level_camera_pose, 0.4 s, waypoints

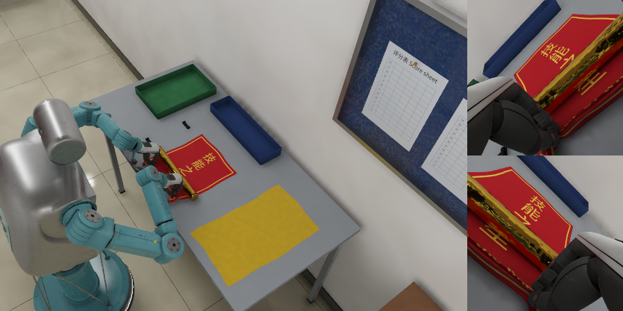R -174 1511 1053, 1 100 1, 83 -1 55, 0, tips 15 30 124, 19 44 123, 5 43 123. L -278 1511 1203, 0 100 0, -83 0 -55, 0, tips 14 -37 125, 21 -48 125, 5 -48 125. Base. Camera 2324, 4 77 64, 100 -5 0
R457878513501600501583499555000t500500500i500500500m500500500 L430878551500600500417500445000t500500500i500500500m500500500 B500500500

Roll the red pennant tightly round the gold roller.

R456877513501600501583499555000t502517495i501490496m500498498 L430877551500600500417500445000t503477491i498515493m500505498
